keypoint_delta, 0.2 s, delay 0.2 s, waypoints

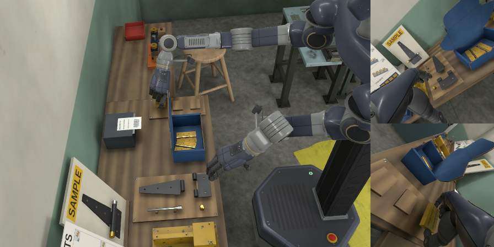R -159 1059 1024, -29 96 0, -1 0 -100, 37, tips 15 11 115, 15 82 114, 7 45 63, -10 42 56, -22 42 51. L 86 946 611, 0 100 0, 100 0 5, 96, tips 15 12 123, 21 -106 124, 4 -106 125, -13 -107 122, -28 -104 102. Base. Camera 1102, -4 76 65, 100 5 0

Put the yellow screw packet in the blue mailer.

R571459528502501485501501513t500508499i501492499m500500500r499501499l500500500 L500500500500500501500499501 B500499500
